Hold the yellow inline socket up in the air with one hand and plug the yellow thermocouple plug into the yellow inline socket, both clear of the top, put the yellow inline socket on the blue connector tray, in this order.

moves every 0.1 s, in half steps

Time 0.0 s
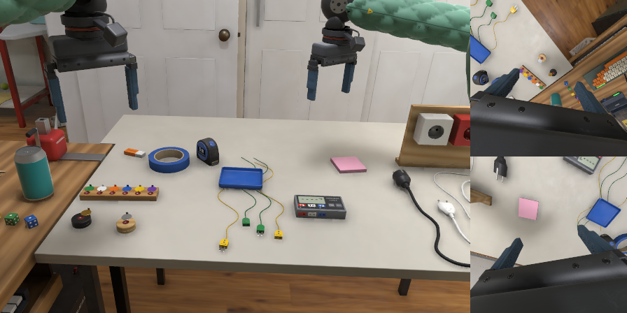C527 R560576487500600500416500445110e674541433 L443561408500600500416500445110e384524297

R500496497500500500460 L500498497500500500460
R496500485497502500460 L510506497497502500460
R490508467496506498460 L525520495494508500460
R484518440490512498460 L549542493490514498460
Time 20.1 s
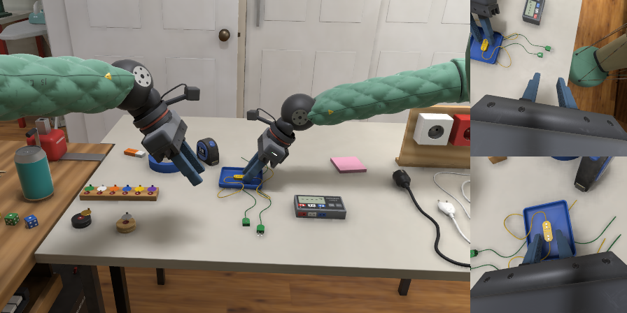C527 R509626468444583502503500600028e659547442 L484596415555583498497500400033e389525310

R500494497
R500484497
R500470497
R502450496e496486498
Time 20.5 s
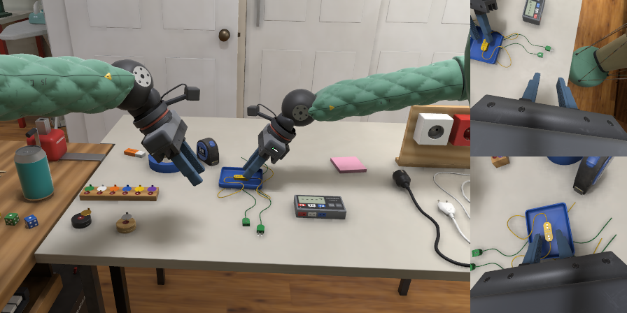C527 R509622468444583502504500600028e660546442 L484596415555583498497500400033e389525310

R505434496e499480496
R507424496e505482493
R510424497e508486494
R513428497e508488494
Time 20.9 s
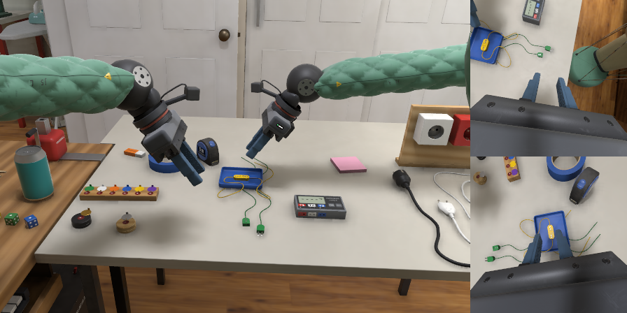C527 R511607468444583502504500600028e663542439 L484596415555583498497500400033e389525310

R512434498e503486495
R509450498
R506468498
R503482497
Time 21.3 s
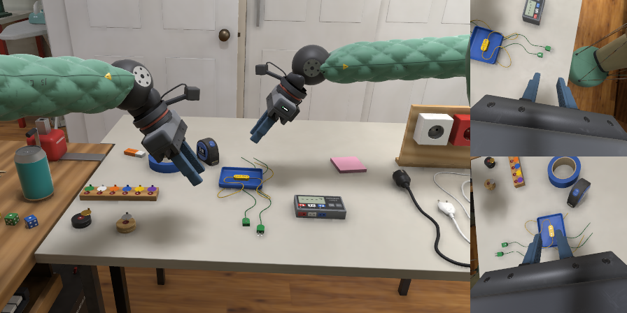C527 R513598468444583502504500600028e666539437 L484596415555583498497500400033e389525310

hold
hold
hold
hold
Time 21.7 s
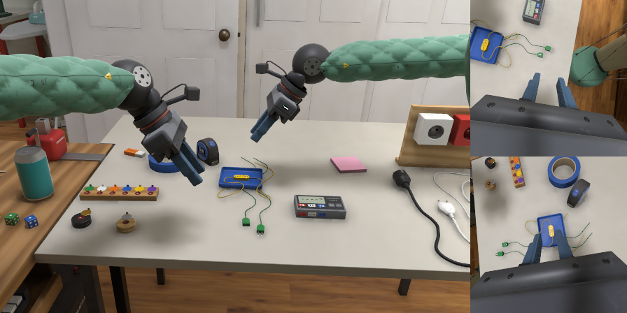C527 R513597468444583502504500600028e666539437 L484596415555583498497500400033e389525310

hold
hold
hold
hold
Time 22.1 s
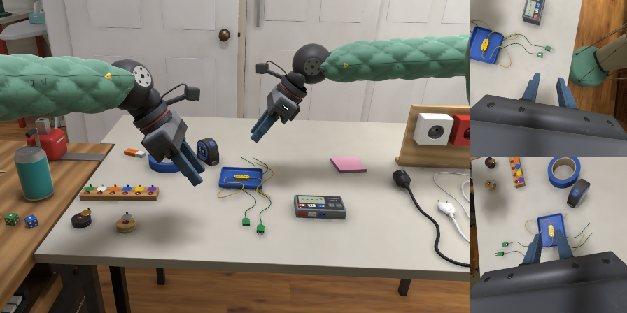C527 R513597468444583502504500600028e666539437 L484596415555583498497500400033e389525310

done
